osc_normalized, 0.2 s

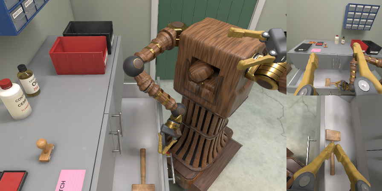R 409 18 536, 71 17 -69, 49 -82 29, 0. L 332 180 1125, 70 -71 -7, -66 -68 31, 100. Camera 876 367 1429, -52 -52 -68, -71 71 0

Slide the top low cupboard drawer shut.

[-0.083, 0.074, -0.001, -0.080, -0.003, -0.084, 1.00, 0.000, 0.000, 0.000, 0.000, 0.000, 0.000, -1.00]
